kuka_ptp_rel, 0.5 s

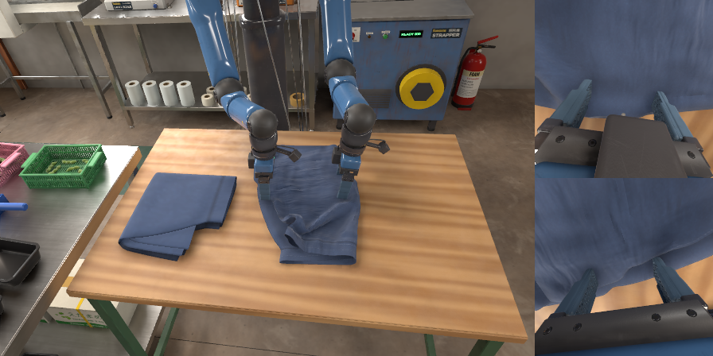R joints -13 23 85 -2 -111 116, 550 -114 19, -3 -3 -100, 97 -24 -3, 80. L joints -9 31 73 8 -105 -95, 602 102 26, -4 -14 -99, -96 28 0, 90. Torso joints 632. Base. Camera 1372 -186 786, -74 7 -67, 16 98 -8

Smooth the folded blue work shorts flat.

R: PTP_REL {A1 0.05, A2 0.59, A3 -1.83, A4 0.09, A5 1.04, A6 1.63}
R: GRIP(58.8)
L: PTP_REL {A1 0.01, A2 0.11, A3 -0.26, A4 0.00, A5 0.11, A6 -0.03}
